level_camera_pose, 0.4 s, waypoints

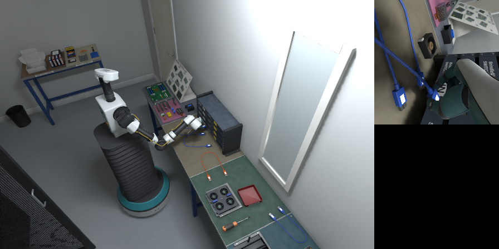R 33 1486 1472, 53 80 26, -43 -1 90, 8, tips 15 30 124, 16 60 125, 6 45 63, -10 42 56, -22 42 51. Base. Camera 1564, -5 70 71, 100 6 0
R508872618553580526457499590008t500500500i500500500m500500500r500500500l500500500 B500500500

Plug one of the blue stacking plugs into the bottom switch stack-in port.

R513871620554580526457499590000t503533486i506468484m500499500r499500500
